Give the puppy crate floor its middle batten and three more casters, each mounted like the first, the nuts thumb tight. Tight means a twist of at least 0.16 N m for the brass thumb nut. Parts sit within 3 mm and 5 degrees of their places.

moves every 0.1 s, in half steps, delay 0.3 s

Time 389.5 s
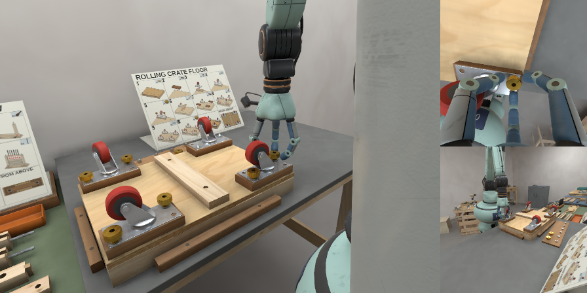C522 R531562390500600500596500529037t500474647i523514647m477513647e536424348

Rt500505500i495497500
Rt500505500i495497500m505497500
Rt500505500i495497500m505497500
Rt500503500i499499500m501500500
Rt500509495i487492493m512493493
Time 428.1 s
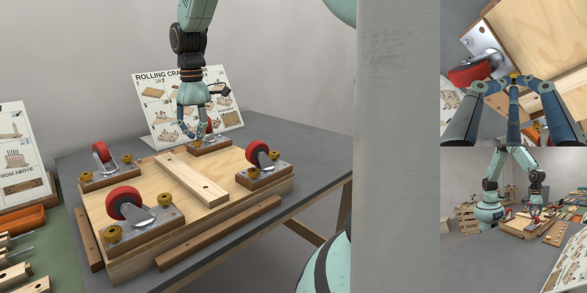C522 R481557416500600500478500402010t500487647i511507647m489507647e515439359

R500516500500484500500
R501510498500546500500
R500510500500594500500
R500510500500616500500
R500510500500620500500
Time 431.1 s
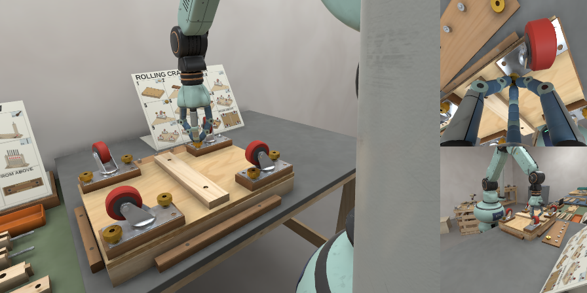C522 R481559416500600501577500436008t500487647i509508646m490507646e514440360

R500510500500502500500
Ri506501502
Rm494500502
Ri507500502
R500502500
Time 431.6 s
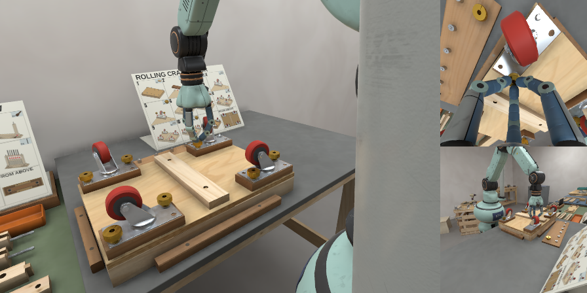C522 R480559416500600500570500428009t500487647i509508646m490507646e514440360

R500496500500494500500i507500503m494500503
R500492500500452500500
R500490500500408500500i499500500m498501501
R500494500500388500500i496499499m503500499
R500498500500382500500i495499498m504500498
R500500500500382500500m504499498
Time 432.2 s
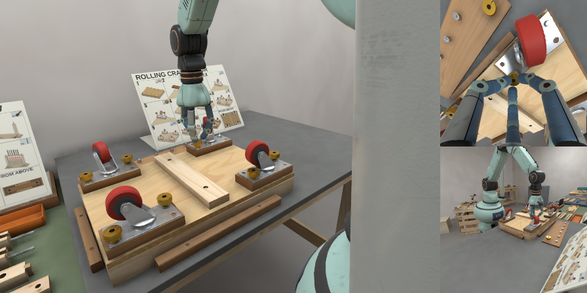C522 R480557416500600500591500458016t500487647i516508649m484507649e515439359

R500500500500382500500
R502500501500382500500
R502500501500382500500m501500500
R500500500500384500500
R500500500500384500500
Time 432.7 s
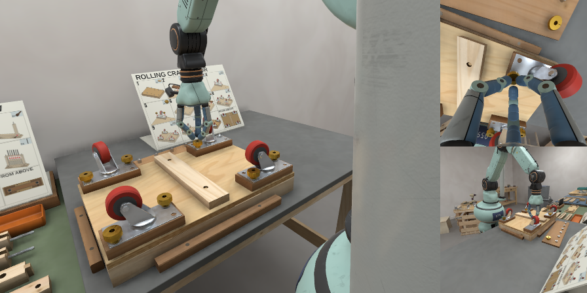C522 R481557416500600500577500564010t500487647i511507647m488506647e515439359

R500500500500382500500
R500500500500380500500
R500500500500382500500
R500500500500382500500
R500502500500382500500
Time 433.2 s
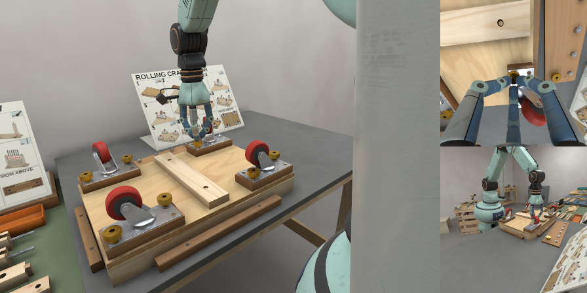C522 R481557416500600500477500597010t500487647i511507647m489506647e515439359

R500502500500382500500
R500500500500382500500
R500500500501382498500
R500500500501382498500
R500500500500382500500
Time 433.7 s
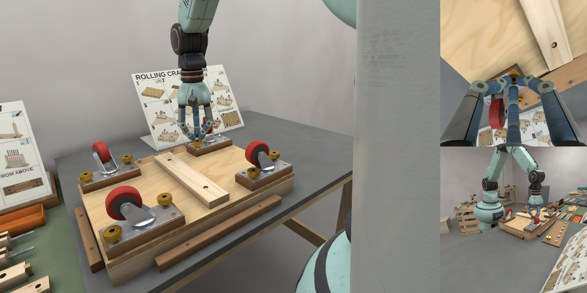C522 R481557416499600500402499522010t500487647i511507647m489506647e515439359

R500500500500384500500
R500500500500382500500
R500500500500384500500
R500500500500384500500
R500504500500384500500
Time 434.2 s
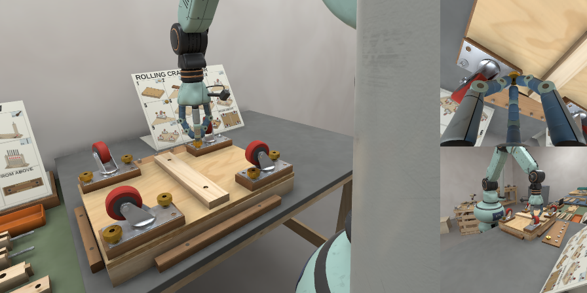C522 R481557416500600500439500421010t500487647i511507647m489506647e515439359

R500508500502392501500
R500514500502432501500
R501516498500484500500
R500512500500542500500
R500510500500586500500
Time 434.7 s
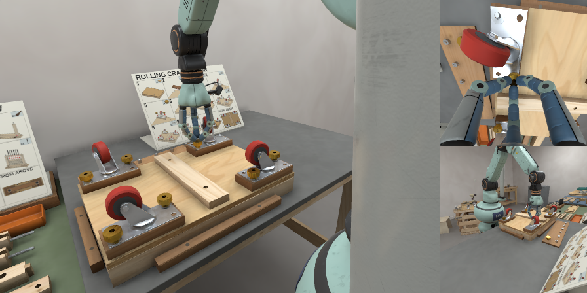C522 R481559416500600500529500404009t500487647i511507646m489506647e515439360

R500510500498606499500
R499510502498608499500m499500501
R499510502500610500500
R500510500500612500500i499502501
R500510500500612500500m498499501
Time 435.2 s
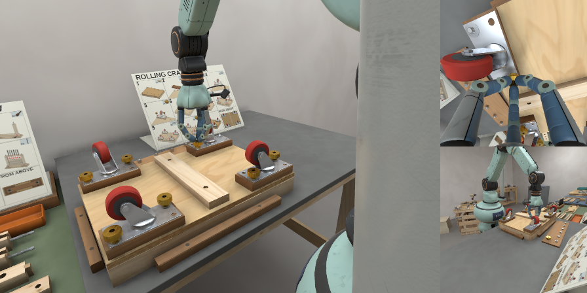C522 R481559416500600500469500405009t500487647i511505646m490507646e514440360

R499510502500610500500
R499510502500610500500
R501510503498610499500i499503502m497499502
R501510503498610499500
R502510501500610500500i499505502
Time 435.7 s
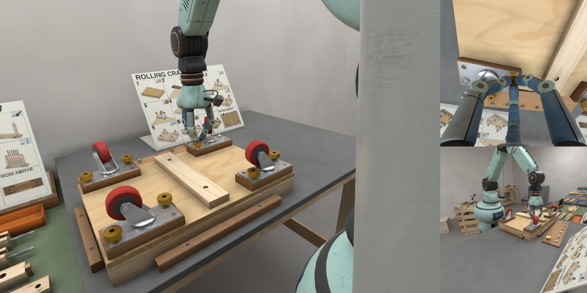C522 R481559416500600501401500488008t500487647i511504646m490507646e514439360

R502512501500610500500i499507502
R501512503498612499500i499508502m494496502
R502512501498610499500m493496502
R502512501500610500500i501509502m492496502
R503512499500610500500m491496502
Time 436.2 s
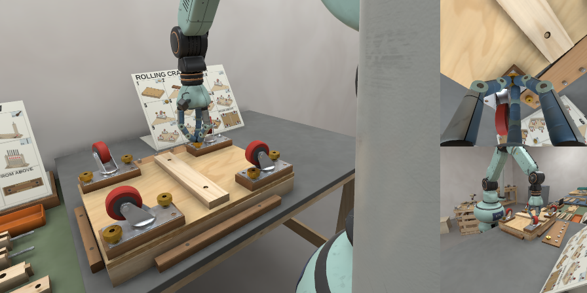C522 R480559416500600500438499578007t500487647i510503646m493509646e514440360

R503512499498604499500i503509502m490496502
R502510501498564499500
R502510501498524499500t500501500i504508503m491497503
Rm491499503
R502510501500502500500i505507503
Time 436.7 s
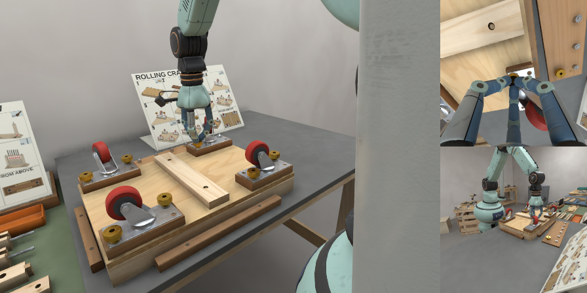C522 R480559416500600500521500598007t500487647i509506645m490505645e514440360

hold
Ri506507503m492501503
Rt500495499i512509503m486505503
R502502501t500486499i521514503m478510503
R502492501t500484499i523514503m476512503
R502484501t500490500i514507501m486509501
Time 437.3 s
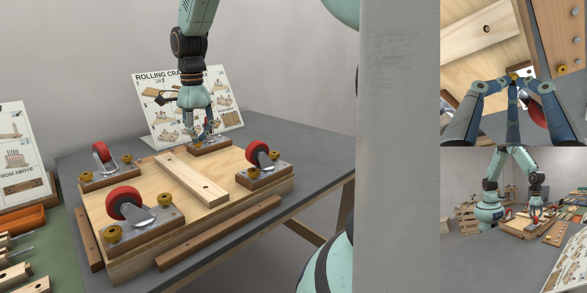C522 R480559416500600501523500597008t500487647i509507646m489504646e514440360

R501482498t500498501i500497499m502503499
R501490498i494493498m508499498
R500496500m508498498
R499500502498500499500t500501500m505498499
hold
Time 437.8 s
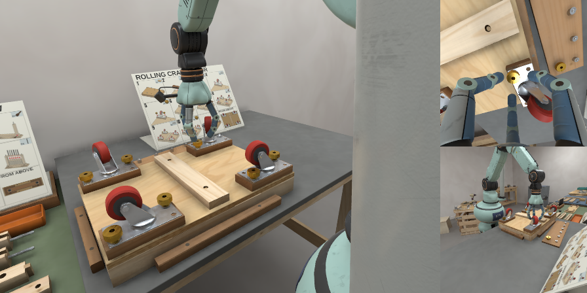C522 R481556416500600500524500597048t500472646i529519648m469515648e515438359

hold
Rm501500500
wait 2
R500512500
R500522500
R500526500
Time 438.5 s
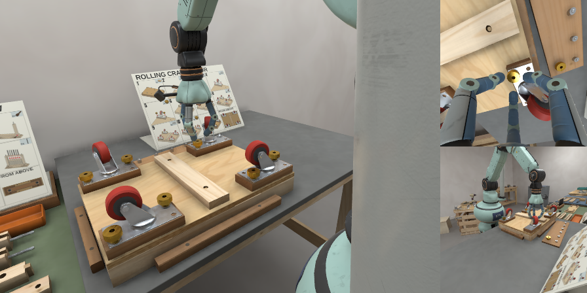C522 R481556416500600500524500597036t500474647i523513647m477513646e515438359

R498524499502500501500
R499516497
R500504500
hold
hold
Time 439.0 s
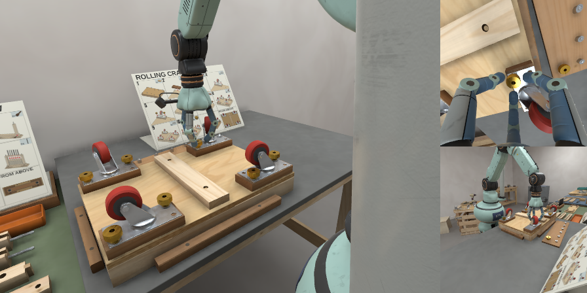C522 R481562416500600500524500597036t500474647i523513647m478513646e514441361

Rt500506500i496497500m504498500
hold
Rt500506500i496498500m504498500
Rt500506500i495498500m504498500
Rt500501499i495498500m504498500
Rt500500499i495497500m504498500
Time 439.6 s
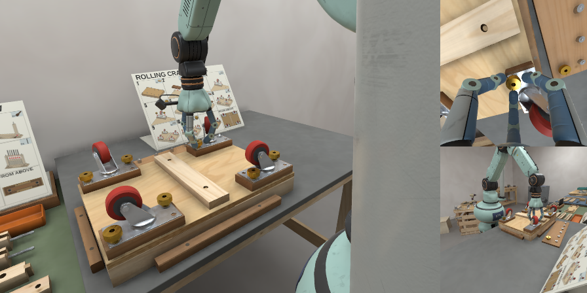C522 R481562416500600500524500597030t500478647i521512647m480512647e514441361

Rt500507497i494496497m506496497
Rt500518493i483490490m517490490
Rt500522490i477487485m522487486
hold
R500500500500502500500t500522488i475486483m523485484
R500500500500510500500t500524487i472485481m526483482
R500500500500518500500t500526485i470483478m528482479
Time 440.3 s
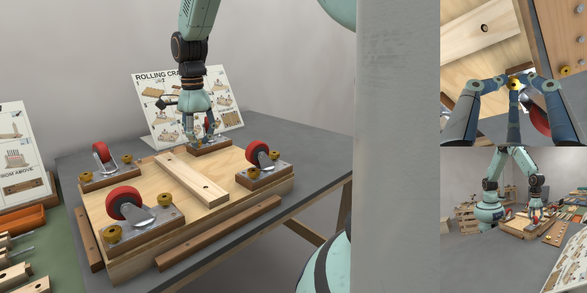C522 R481562416500600500524500597021t500482647i517509646m484510646e514441361

R502500501500522500500i470484478
R501500503500520500500m527481479
R499498502500520500500i469485478
R499498502500520500500
R499500502500518500500
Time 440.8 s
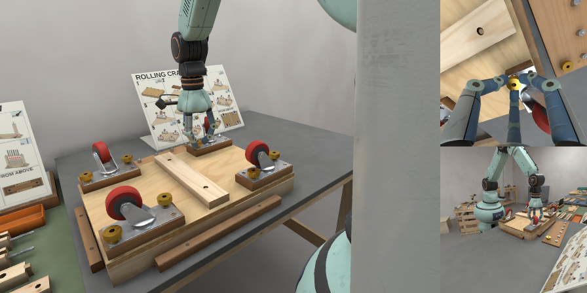C522 R481562416500600500536500593021t500482647i518508646m486511646e514441361

R499500502500516500500i468486478m525479480
R499498502501516498500
R502498501501516498500
R502500501500514500500i468489478m524477479
R502498501502514501500
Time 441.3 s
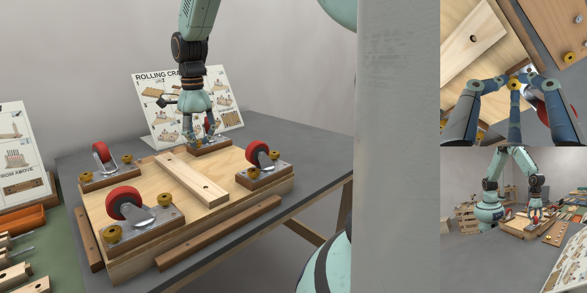C522 R481562416500600500549500587021t500482647i518507646m486512646e514441361

R502498501502514501500i467491478m524476479
R500498500500512500500
R500498500500512500500
R502500501500512500500
R502498501500512500500
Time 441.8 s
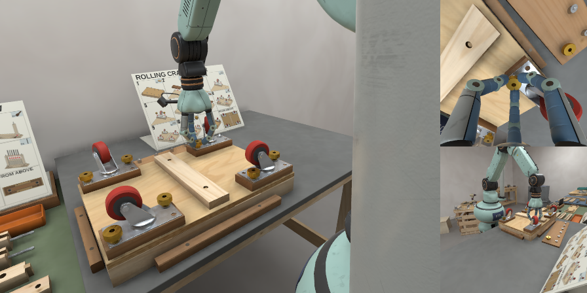C522 R481562416500600500560500580021t500482647i518506646m485511646e514441361

R500498500500510500500i467491478m524476479
R500500500500510500500
R502498501500510500500
R502498501500510500500
R502500501500510500500i466492478m523475479
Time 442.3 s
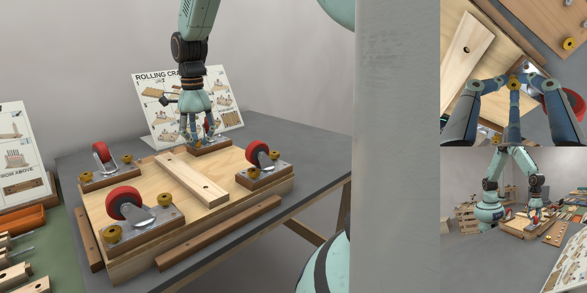C522 R480562416500600500568500573020t500482646i517507646m485511646e514441361

hold
hold
hold
Rt500514494i483494491m514489491
Rt500501500i500499500m501501500
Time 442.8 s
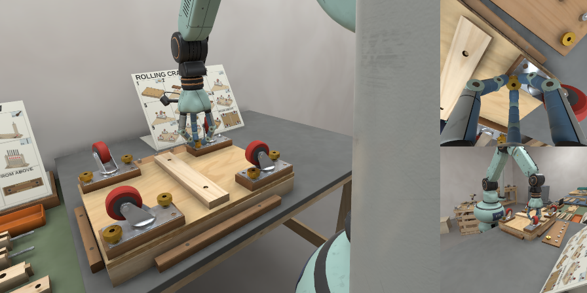C522 R481562416500600500573500568020t500482646i517508646m484509646e514441361

Rt500498500i502500500m499502500
R500500500t500496500i503502500m497502500
Rt500490499i508506500m491505500
Rt500488499i510508500m489506500
R500500500t500492499i507505500m492504500
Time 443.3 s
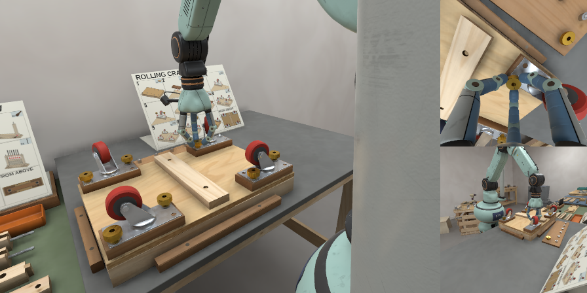C522 R481562416500600500573500568026t500479647i519509646m483511646e514441361

Rt500497500i503503500
hold
Ri499500500
R500490500
R502470501500498500500
R505450507500488500500
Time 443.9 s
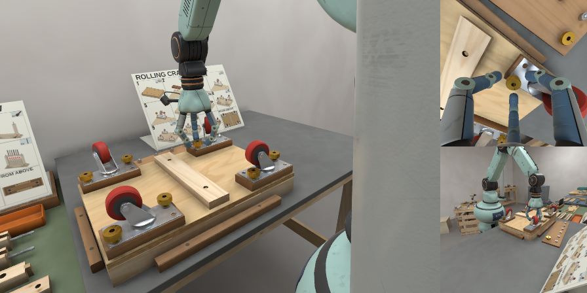C522 R481562416500600500573500568046t500469646i527516646m473516646e514441361

R513440518500470500500
R519446528500452500500
R523464533501442498500
R522484535501440498500
R520498534500444500500
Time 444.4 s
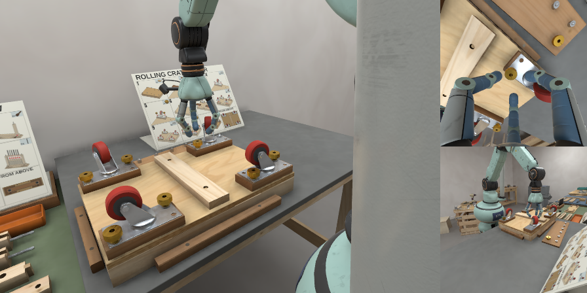C522 R483550418500600500561500579046t500469647i527515646m473516646e518436358

R516510525500456500500
R510522515500472500500
R506520506500466500500
R503510504501436498500
R500502500501412498500
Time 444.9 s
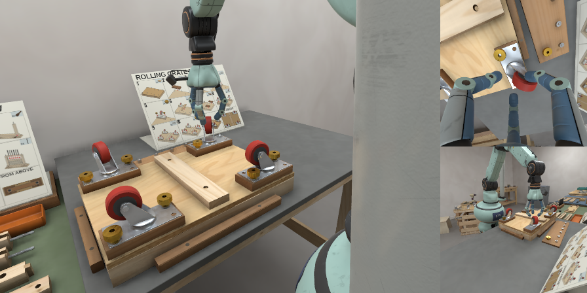C522 R488549426500600500517500599046t500469647i527515646m473516646e519439362

R498500499500404500500
R500500500500404500500
R500500500498404499500
R500500500498402499500
R500500500500402500500m501500501
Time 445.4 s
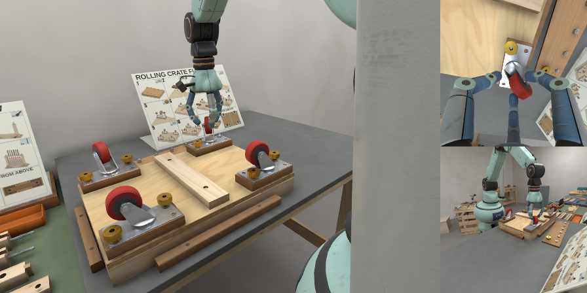C522 R488551427500600501449499586046t500469647i527515646m473515646e519439362

R500500500500404500500
R500500500500404500500
R500502500500404500500
R500500500500404500500
R498500499501404498500
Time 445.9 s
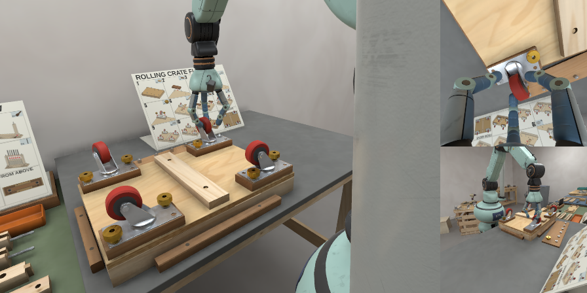C522 R488551427500600500402500520046t500469647i527515646m472515647e519439362

R500500500501404498500
R501500498500426500500m502501499
R501500498500464500500
hold
hold
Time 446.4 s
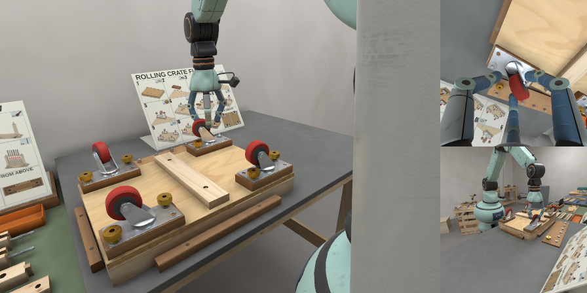C522 R488551427500600501430501429046t500469647i527515646m472515647e519439362

hold
R499484502m501499500
R497468505t500506499i493496498m507495498
R483462523t500513496i484491494m516490494
R467468544500498500500t500520492i476486488m524486488
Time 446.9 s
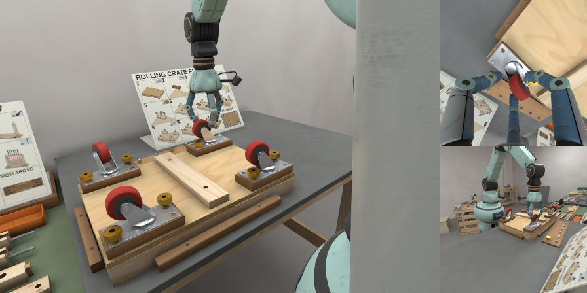C522 R488551427500600501436501423046t500469647i527515646m473516647e519439362

R451492565t500497501i504503502m496502502
R442518578498498499500m488507505
R448554570
R462582552501498503500
R476596532
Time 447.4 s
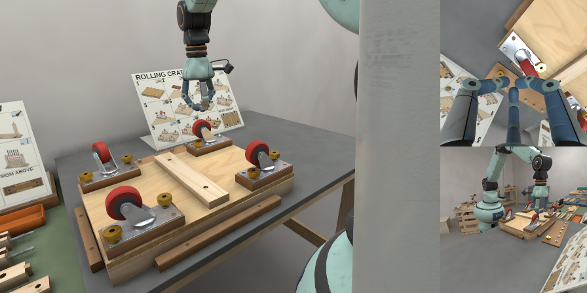C522 R482543436500600500437501423009t500484642i509505639m491505640e516444366

R489594517
R494574506502500501500
R498550504
R500526500
hold
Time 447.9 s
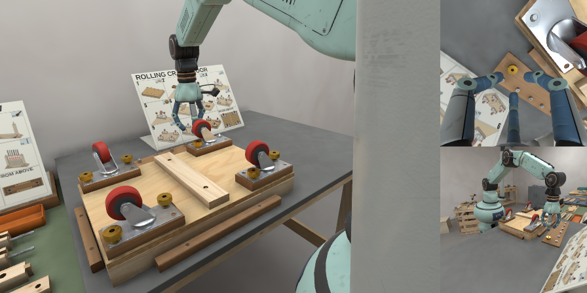C522 R472564449500600499438500422041t500471646i525515646m475514646e509467379

R500500500
hold
R500504500
R500518500
R500534500
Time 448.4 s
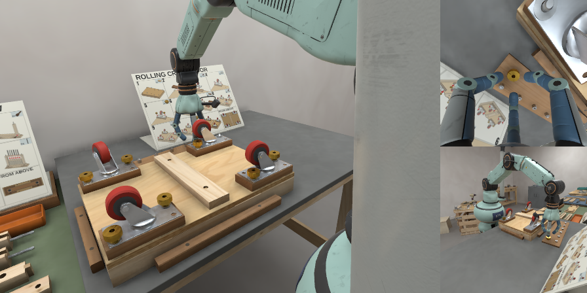C522 R472571449500600500438500422041t500471646i525515647m475514646e508470380

R500538500
R500532500
R500518500
hold
hold
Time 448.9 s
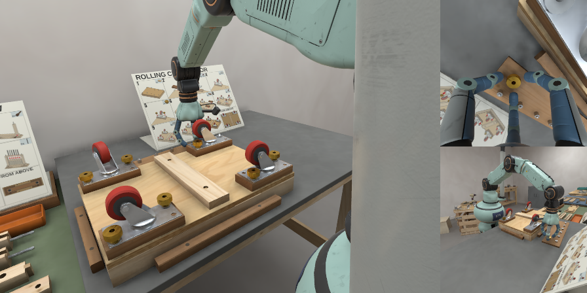C522 R472578449500600500438500422041t500471646i525515647m475514646e507475382

Rt500505500i496497500m504498500
hold
Ri496497500m504498500
Rt500505500i496498500m504497500
Ri496498500m504497500
Rt500505500i496498500m504497500
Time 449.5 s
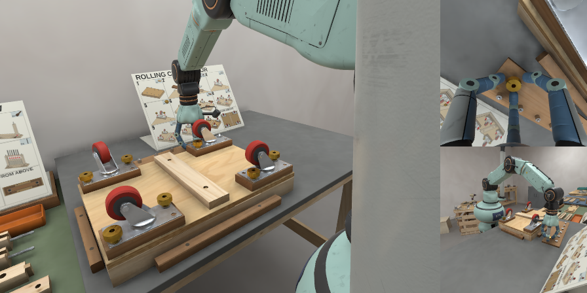C522 R472579449500600500438500422033t500476646i521512647m478513646e507475382

Rt500505500i496498500m504498500
Rt500500501i496497500m504498500
Rt500502499i497498499m503498499
Rt500505497i493496496m507496496
Rt500509496i489494494m511494494
Rt500509496i489494494
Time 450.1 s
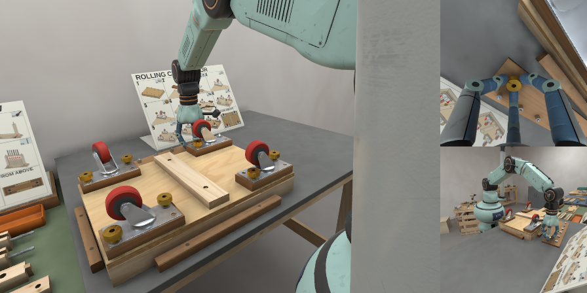C522 R472579449500600500438500422024t500480647i518510647m482510647e507475382

hold
hold
R500498500
R500484500i490494495
R500464500501498498500
R504442497
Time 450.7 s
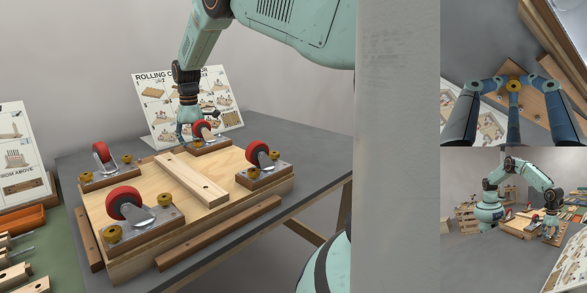C522 R472579449500600500438500422022t500481646i516510646m483509646e507475382

R510424494500496500500
R525410488498490499500
R542400482498484499500
R563408473500476500500
R576432464498468499500
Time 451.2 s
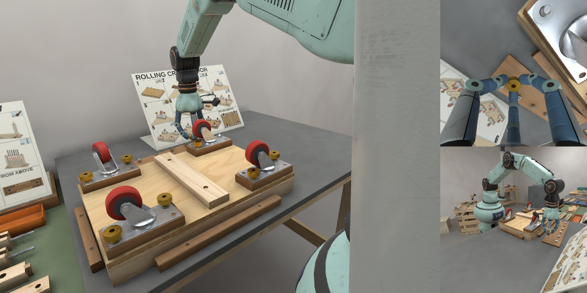C522 R474565448500600500440501420022t500481646i517510646m483509646e510463377

R579480463498468499500
R569528469498472499500
R542546482498482499500
R518544492
R504526497
